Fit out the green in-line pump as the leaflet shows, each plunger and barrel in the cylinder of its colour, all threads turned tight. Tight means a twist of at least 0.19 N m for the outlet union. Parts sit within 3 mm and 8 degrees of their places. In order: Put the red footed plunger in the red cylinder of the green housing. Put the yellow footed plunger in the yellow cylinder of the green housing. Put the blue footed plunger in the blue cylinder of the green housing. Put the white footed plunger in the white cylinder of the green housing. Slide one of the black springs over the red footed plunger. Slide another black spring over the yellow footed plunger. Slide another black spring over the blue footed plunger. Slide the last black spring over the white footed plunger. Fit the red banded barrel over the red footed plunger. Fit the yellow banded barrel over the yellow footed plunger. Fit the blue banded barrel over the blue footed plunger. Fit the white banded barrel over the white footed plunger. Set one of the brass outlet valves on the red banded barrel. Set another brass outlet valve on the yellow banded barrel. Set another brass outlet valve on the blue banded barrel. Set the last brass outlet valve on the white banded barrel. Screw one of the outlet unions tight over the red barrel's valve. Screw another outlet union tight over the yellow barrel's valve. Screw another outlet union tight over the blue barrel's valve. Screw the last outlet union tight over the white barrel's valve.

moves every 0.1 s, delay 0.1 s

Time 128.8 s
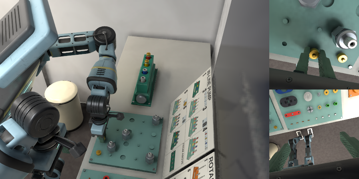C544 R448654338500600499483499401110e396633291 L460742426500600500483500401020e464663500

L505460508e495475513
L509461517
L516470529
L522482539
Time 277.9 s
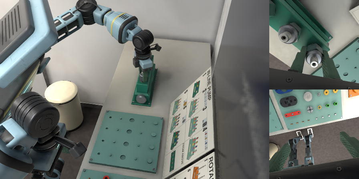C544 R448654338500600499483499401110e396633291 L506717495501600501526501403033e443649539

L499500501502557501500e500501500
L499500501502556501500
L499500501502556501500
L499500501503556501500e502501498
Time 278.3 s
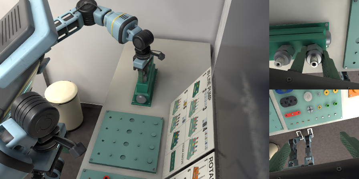C544 R448654338500600499483499401110e396633291 L506717495500600500445500416033e443650539

L499500501503556500500
L499500501502556500500e501500499
L499500501502556500500
L499500501502556500500
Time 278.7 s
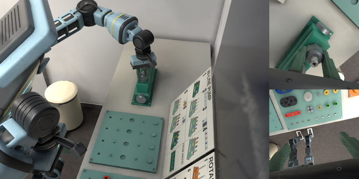C544 R448654338500600499483499401110e396633291 L506717495500600500401500484033e443651539

L499500501502556500500e501501499
L499500501502556500500
L499500501502556499500e500500500
L500500501502556500500
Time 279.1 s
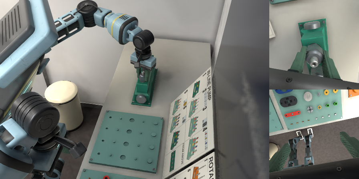C544 R448654338500600499483499401110e396633291 L506717495499600501422499562033e443653540

L500500501502556500500
L500500501502556500500e500501500
L500500501502554500500
L500500501502549500500
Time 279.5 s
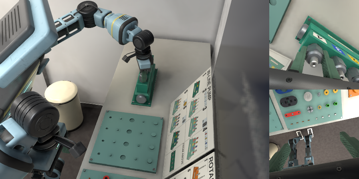C544 R448654338500600499483499401110e396633291 L506717495500600501493499600033e443654540

L500500501502535500500e500500501
L500500501502517500500
hold
hold
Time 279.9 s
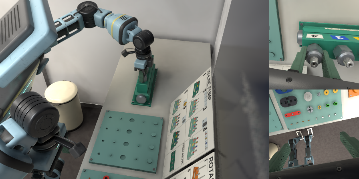C544 R448654338500600499483499401110e396633291 L506717495500600501535500594033e443654540

hold
L500500501501500499513
hold
hold
L500500499501500500500
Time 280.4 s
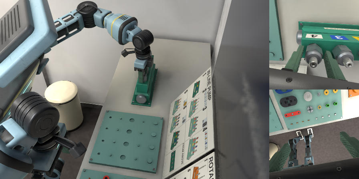C544 R448654338500600499483499401110e396633291 L506717496500600501535499594046e443654540

L500500499501490500500
L500500500500473500500
L500500500500458500500e501497500
L500500500500449500500
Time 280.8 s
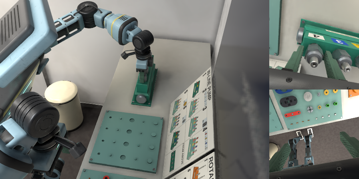C544 R448654338500600499483499401110e396633291 L506717495500600502509498600046e443654540

Re499500500 L500500500500446499500e500496499
L500501500500444499500
L500499500499444499500
L500499500499444499500e498495500
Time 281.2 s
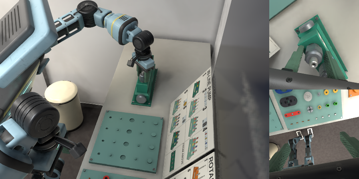C544 R448654338500600499483499401110e396633291 L506717495500600502434498575046e443653540

L500500500500444499500
L500500499500444499500
L499501500499444500500
L500500501499444500500e500497499
